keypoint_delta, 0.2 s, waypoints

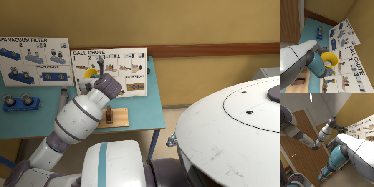R 216 798 256, -72 32 -61, -69 -38 62, 119, tips 21 -14 152, 30 130 154, 6 130 154. L -195 765 629, 7 61 79, 93 -32 17, 26, tips 23 -27 153, 22 -91 154, 9 -56 79. Base. Camera 1803, 4 81 58, 100 -5 0

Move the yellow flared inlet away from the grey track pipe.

R500501500501498499501498500t500500500i500500500m500500500 L459497492467510497497502495t500490498i501510498m500500500 B500500500
